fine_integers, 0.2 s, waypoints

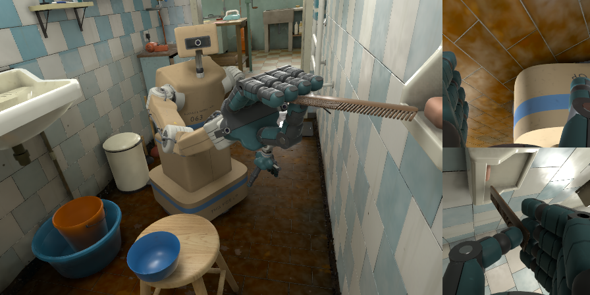R 1030 -420 985, 87 -12 48, -48 2 88, 0, tips 0 -4 174, 43 18 184, 14 18 184, -14 18 184, -43 18 184. L 324 242 178, -26 0 -96, 0 -100 0, 156, tips 0 97 180, 43 -93 183, 14 -93 183, -14 -93 183, -43 -93 183. Camera 1279 -767 1142, -70 54 -47, 65 76 -10
103001,-42026,98494,8970,7520,13246,0,0,-410,17405,4273,1757,18355,1424,1763,18357,-1425,1763,18357,-4273,1752,18353,32413,24192,17752,31121,-8,-4194,15640,0,9661,18023,4273,-9338,18343,1424,-9338,18343,-1424,-9338,18343,-4273,-9338,18343

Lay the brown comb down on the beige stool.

103073,-42589,98409,9113,7564,13781,33,0,1169,16479,4273,716,17974,1424,721,17976,-1424,721,17976,-4273,712,17973,32407,24178,17745,31122,-9,-4197,15640,0,9661,18023,4273,-9339,18343,1424,-9339,18343,-1424,-9339,18343,-4273,-9339,18343
